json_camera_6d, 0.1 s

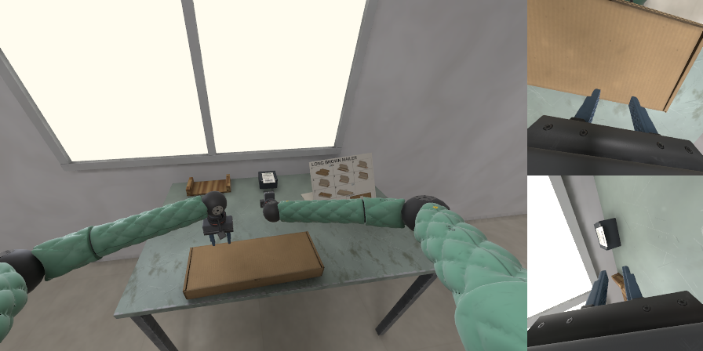R 18 115 1008, -11 -17 98, 5 98 18, 26. L -175 273 792, 0 84 55, -99 9 -14, 52. Base. Camera 1649, 0 -83 -55
{"right": {"position": [0.018, 0.115, 1.008], "rotation": [0.993, -0.070, 0.098, 0.052, 0.982, 0.179], "gripper": 0.026}, "left": {"position": [-0.175, 0.273, 0.792], "rotation": [0.165, 0.542, -0.824, -0.986, 0.089, -0.138], "gripper": 0.052}, "base": [0.000, 0.000, 0.000]}

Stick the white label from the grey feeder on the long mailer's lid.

{"right": {"position": [0.028, 0.089, 1.055], "rotation": [0.993, -0.070, 0.097, 0.043, 0.966, 0.255], "gripper": 0.026}, "left": {"position": [-0.175, 0.272, 0.791], "rotation": [0.165, 0.541, -0.825, -0.986, 0.089, -0.138], "gripper": 0.049}, "base": [0.000, 0.000, 0.000]}
